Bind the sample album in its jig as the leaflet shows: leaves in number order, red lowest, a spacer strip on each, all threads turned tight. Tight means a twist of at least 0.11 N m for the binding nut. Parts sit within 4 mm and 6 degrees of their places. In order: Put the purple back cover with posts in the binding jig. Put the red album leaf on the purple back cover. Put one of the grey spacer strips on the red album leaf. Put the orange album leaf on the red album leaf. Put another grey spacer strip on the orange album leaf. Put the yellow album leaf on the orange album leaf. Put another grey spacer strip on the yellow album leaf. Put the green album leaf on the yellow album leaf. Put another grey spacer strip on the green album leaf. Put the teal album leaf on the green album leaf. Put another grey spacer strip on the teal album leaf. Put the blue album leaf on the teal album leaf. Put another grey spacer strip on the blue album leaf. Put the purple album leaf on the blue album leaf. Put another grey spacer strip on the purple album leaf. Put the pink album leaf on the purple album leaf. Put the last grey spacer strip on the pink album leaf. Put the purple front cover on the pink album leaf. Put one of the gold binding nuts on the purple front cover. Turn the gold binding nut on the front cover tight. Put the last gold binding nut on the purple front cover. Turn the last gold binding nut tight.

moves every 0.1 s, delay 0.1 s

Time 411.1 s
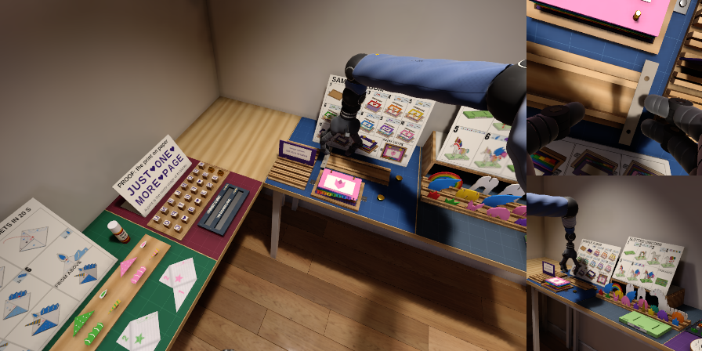C550 R574691448500600499405500530065t500455671i515543673m485543673e613569354

R493503503501510499500
R496500501500505500500
R498499499
hold
hold
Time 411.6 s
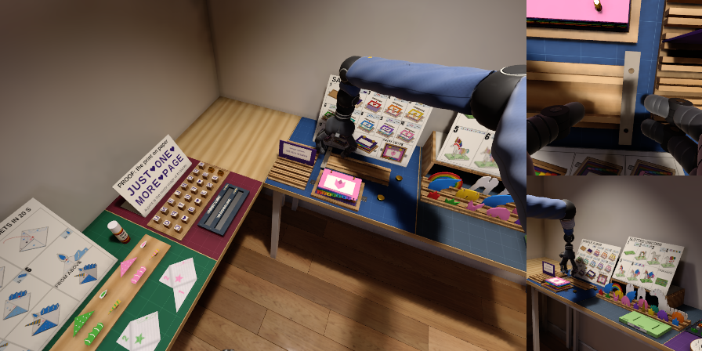C550 R571693450500600500410500543065t500455671i515543673m485543673e611571355

R499503499
R499508499
R498510498
R498508499
R499508499
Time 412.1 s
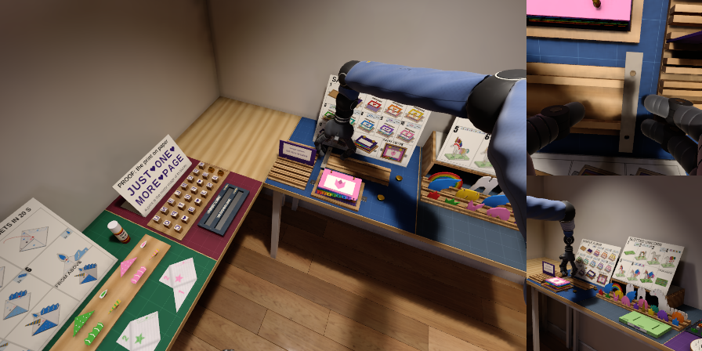C550 R571697449500600499410500543065t500455671i515543673m485543673e610573355

R500508498
R501506498
R502502498
R504500496
R507499495
